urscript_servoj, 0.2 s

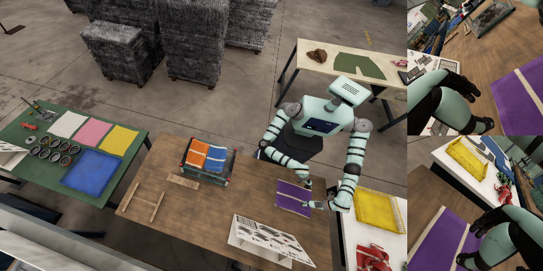R joints 52 28 -41 97 90 -89 12, 462 -5 959, -1 -2 -100, 27 96 -2, 37, tips 12 15 104, 18 64 105, 3 64 105. L joints 66 14 -26 48 96 -90 -21, 595 24 954, -7 -4 -100, -27 96 -2, 37, tips 13 -15 105, 18 -64 105, 3 -64 105. Torso joints 302. Base. Camera 1000 -600 2125, -51 -14 -85, -31 95 2
servoj([0.9059, 0.4850, -0.7235, 1.6975, 1.5751, -1.5522, 0.2027]) # right
rq_move(138) # right
set_thumb([0.012, 0.015, 0.104]) # right
set_index([0.018, 0.064, 0.105]) # right
set_middle([0.003, 0.064, 0.105]) # right
servoj([1.1461, 0.2491, -0.4508, 0.8328, 1.6744, -1.5782, -0.3680]) # left
rq_move(138) # left
set_thumb([0.013, -0.015, 0.105]) # left
set_index([0.018, -0.064, 0.105]) # left
set_middle([0.003, -0.064, 0.105]) # left
set_torso([0.302])
set_base([0.000, 0.000, 0.0000])

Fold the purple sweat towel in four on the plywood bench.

servoj([0.9125, 0.4748, -0.7284, 1.6966, 1.6280, -1.5594, 0.1334]) # right
rq_move(136) # right
set_thumb([0.013, 0.014, 0.104]) # right
set_middle([0.003, 0.065, 0.105]) # right
servoj([1.1811, 0.2279, -0.4456, 0.7791, 1.7051, -1.6196, -0.4585]) # left
set_index([0.018, -0.065, 0.105]) # left
